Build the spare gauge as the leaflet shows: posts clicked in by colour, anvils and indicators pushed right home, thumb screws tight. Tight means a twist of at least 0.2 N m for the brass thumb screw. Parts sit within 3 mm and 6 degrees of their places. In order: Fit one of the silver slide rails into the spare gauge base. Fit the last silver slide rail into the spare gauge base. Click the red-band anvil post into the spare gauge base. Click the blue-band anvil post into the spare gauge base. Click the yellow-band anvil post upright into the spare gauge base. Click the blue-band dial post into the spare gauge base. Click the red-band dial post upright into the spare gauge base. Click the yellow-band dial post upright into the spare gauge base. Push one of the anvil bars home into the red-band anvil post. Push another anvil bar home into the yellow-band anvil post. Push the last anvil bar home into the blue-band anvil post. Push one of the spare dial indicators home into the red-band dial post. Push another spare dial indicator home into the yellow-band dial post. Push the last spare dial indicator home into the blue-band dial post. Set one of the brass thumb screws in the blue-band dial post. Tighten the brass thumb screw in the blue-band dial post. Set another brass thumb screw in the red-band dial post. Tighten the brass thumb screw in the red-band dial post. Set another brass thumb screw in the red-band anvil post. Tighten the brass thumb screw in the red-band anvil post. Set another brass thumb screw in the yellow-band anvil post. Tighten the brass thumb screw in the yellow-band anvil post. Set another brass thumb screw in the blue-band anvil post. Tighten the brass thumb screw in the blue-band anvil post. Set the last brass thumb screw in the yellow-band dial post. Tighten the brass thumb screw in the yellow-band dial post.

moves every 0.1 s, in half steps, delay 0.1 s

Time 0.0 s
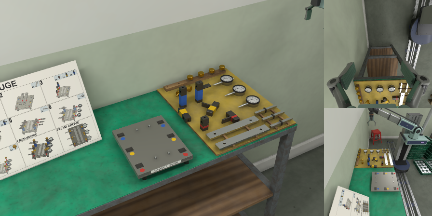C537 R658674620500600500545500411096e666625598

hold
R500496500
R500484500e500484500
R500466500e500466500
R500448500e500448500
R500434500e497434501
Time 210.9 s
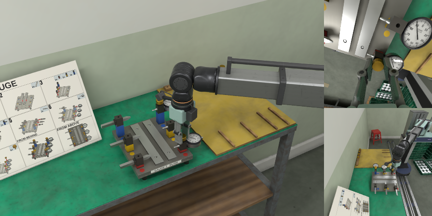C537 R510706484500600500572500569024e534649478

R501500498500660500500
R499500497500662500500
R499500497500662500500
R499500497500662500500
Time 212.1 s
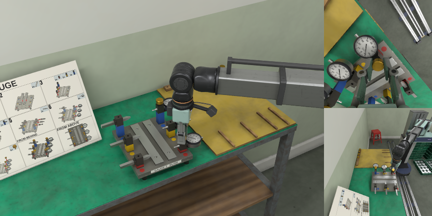C537 R510706483500600500467500405024e534649478

R498500499500662500500
R498500499500662500500
R498500499500662500500
R498500499500662500500
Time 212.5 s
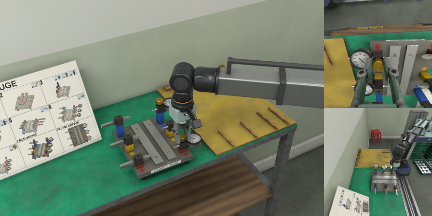C537 R510706483500600500406500466024e534649478

R498500499500662500500
R500500500500662500500
R500500500500662500500
R500500500500662500500
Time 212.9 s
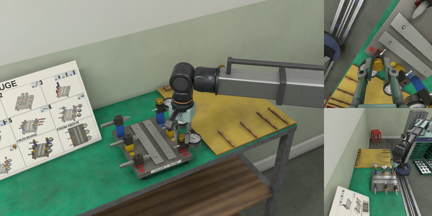C537 R510706483500600500415500552024e534649478

R500500500500662500500
R500500500500654500500
R500500500500612500500
R500500500500564500500
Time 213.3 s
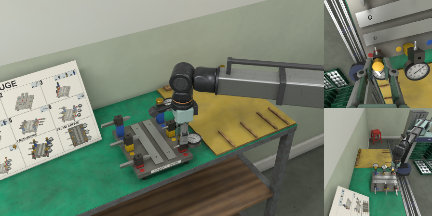C537 R510706483500600500485500599024e534649478

hold
hold
hold
hold
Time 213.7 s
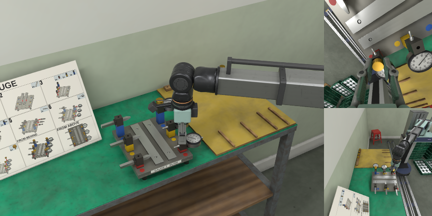C537 R510706483500600500503500600024e534649478

R500500500500488500510
R500500500500468500508
R500500500500426500500
R500500500500388500500
R500500500500360500500
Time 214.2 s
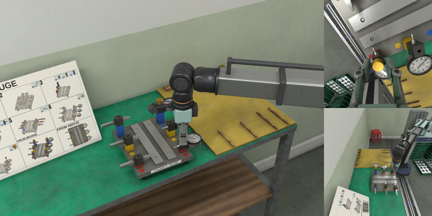C537 R510706483500600500489500599033e534649478

R500500500500348500500
R500500500500344500500
R500500500500342500500
R500500500500342500500
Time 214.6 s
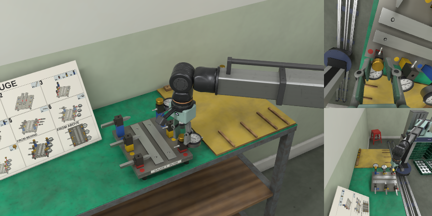C537 R510706483500600500421500561032e534649478

R500500500500342500500
R500500500500342500500
R500500500500342500500
R500500500500342500500
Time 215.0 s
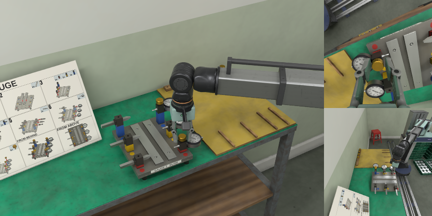C537 R510706483500600500402500479032e534649478

R500500500500342500500
R500500500500342500500
R500500500500342500500
R500500500500342500500
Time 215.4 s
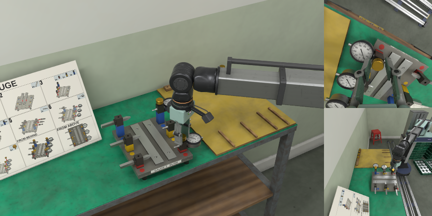C537 R510706483500600500453500412032e534649478

R500500500500342500500
R500500500500342500500
R500500500500342500500
R500500500500342500500
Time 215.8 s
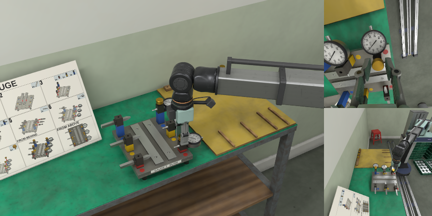C537 R510706483500600500538500407032e534649478

R500500500502352501467
R500500500502404501500
R500500500500470500500
R500500500500548500500
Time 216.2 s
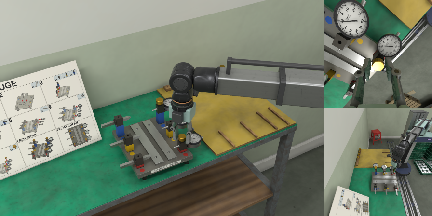C537 R510706483500600500593500462029e534649478

R500500500500604500500
R500500500500638500500
R500500500500652500500
R500500500500658500500
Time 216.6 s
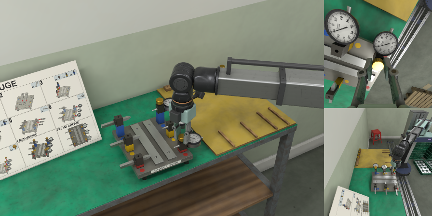C537 R510706483500600500571500430024e534649478

R500500500500658500500
R500500500500658500500
R500500500500658500500
R500500500500658500500
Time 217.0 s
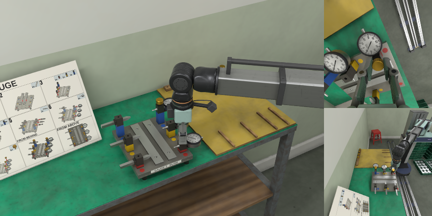C537 R510706483500600500493500400024e534649478

R500500500500658500500
R500500500500658500500
R500500500500658500500
R499500497500658500500
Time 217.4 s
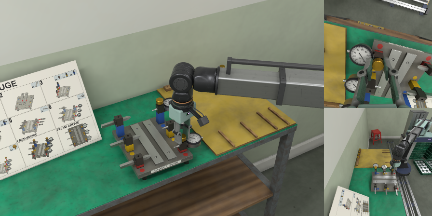C537 R510706484500600500419500441024e534649478

R499500497500652500500
R499500497500612500500
hold
R498500499500526500500
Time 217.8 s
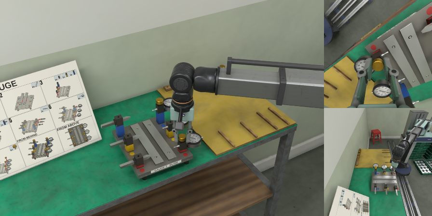C537 R510706483500600500402500518025e534649478

hold
hold
hold
R500500500500502500512
hold
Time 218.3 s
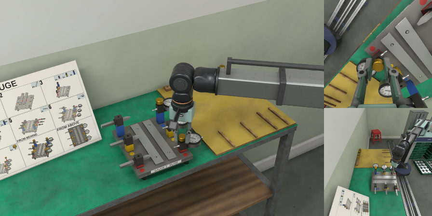C537 R510706483500600500404500528024e534649478

hold
hold
hold
hold
R501472503
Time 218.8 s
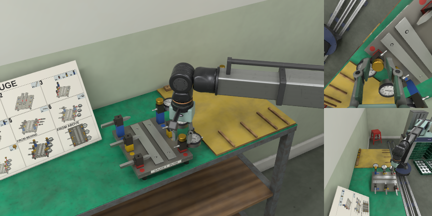C537 R510706483500600500404500529036e534649478

R501446512500498500500
R506430549502492501500
R512436594504486502504
R517458637507478503500
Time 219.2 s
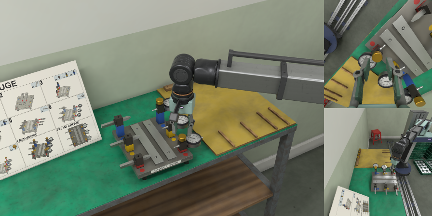C537 R510699487500600500404500527036e534644480

R519478660507474503500
R521492672509470504500
R523498677510468502500
R523500677512468503500
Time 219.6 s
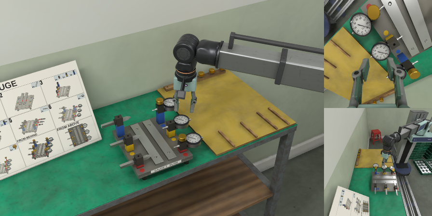C537 R513695512497600504401497513040e537639498

R524500675513466501500
R524500675513466501500
R523500677513464501500
R523500677513464501500
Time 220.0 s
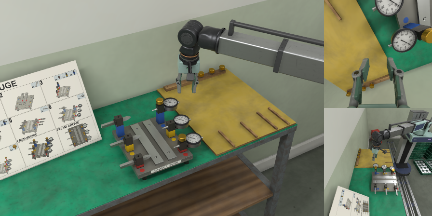C537 R517695540495599509400496494040e541639521

R523500677514464502500
R523500677515466500500
R524502675513468499500
R523512673513470499500
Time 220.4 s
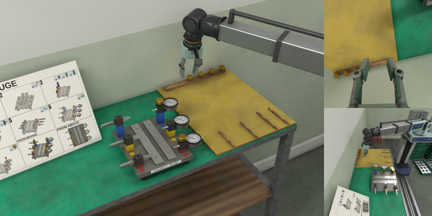C537 R520695569492599515403496474040e545640543

R521528666512472499500
R517554637512476499500
R514576605509480500500
R509582561507486499500
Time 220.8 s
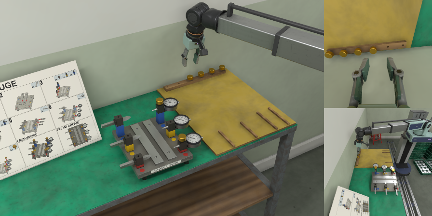C537 R524700594490598520409499460040e548643565

R504572530
R502550510503496499500
R501528503
R500512500
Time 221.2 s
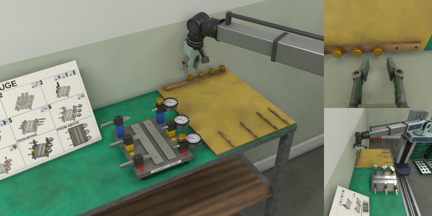C537 R524711600489597521411500455040e549654571

hold
hold
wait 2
R500520500500502500500
R500540500500506500500
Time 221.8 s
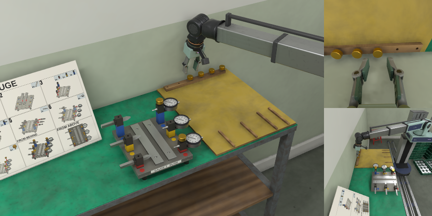C537 R524712600489597521411500455040e549656571

R500556500500508500500
R500558500500508500500
R500542500
hold
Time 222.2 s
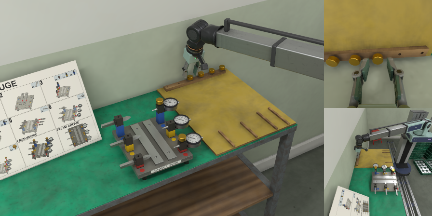C537 R524719600490597522409500458040e549662571

hold
R500500500500500500460
hold
hold
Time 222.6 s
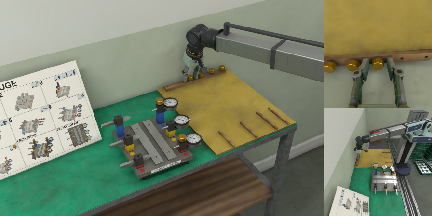C537 R524722600490597522409500459040e549665571

hold
hold
hold
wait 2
R500472500500498500500
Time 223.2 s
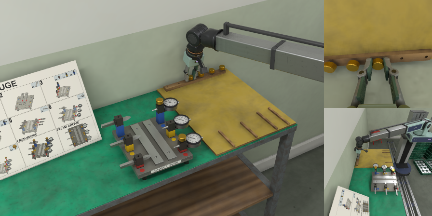C537 R524722600490597522409500459025e549665571

R500438500500494500500
R501394498499482497500
R500366491496470494500
R494350469495456491500
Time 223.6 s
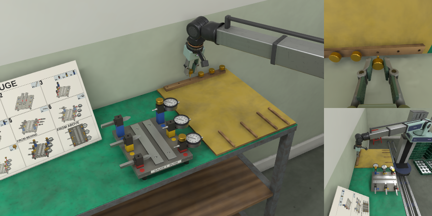C537 R524712599490597521411501454025e549658571

R485352441494446489500
R477380400494440489500
R469414365494436489500
R464454341493432490500
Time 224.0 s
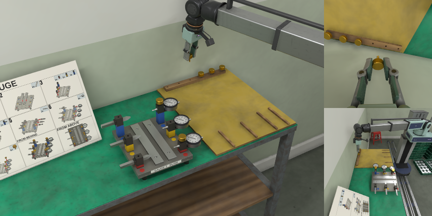C537 R522689589490598515428504431025e547637567

R460478331494428493500
R460494326492424494500
R458498325492422494500
R461500324491422496500
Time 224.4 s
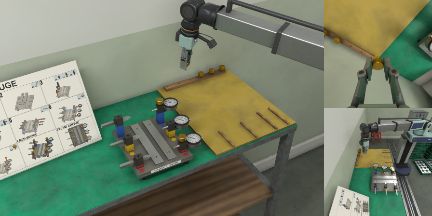C537 R516685562490599508461503408025e543631547

R458500325493420497500
R456500326492420499500
R449500327493420501500
R441500330492420503500
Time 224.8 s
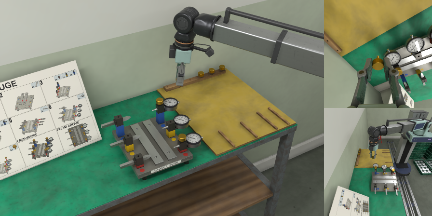C537 R509685535490600500505500400025e538631526

R435500334491422505500
R427500337491422505500
R419498340492424507500
R413498344492428507500
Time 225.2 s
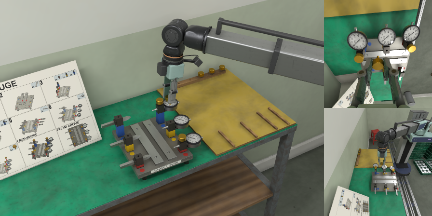C537 R499685508490599491547497412025e529631507

R410500345493432510500
R408510349493436510500
R413522353493440510500
R425546374493448510500
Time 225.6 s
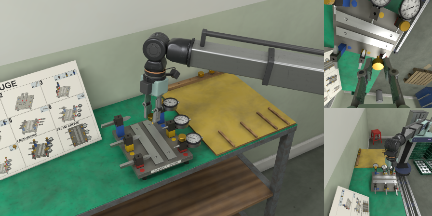C537 R484686483490598484577497436025e516632489

R442566401494456508500
R464574440497470507500
R481568469498480505500
R494548489
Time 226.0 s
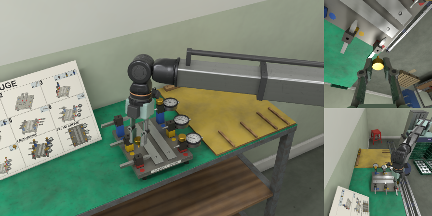C537 R475696468491597479590499455025e505640476

R499528497
hold
hold
hold
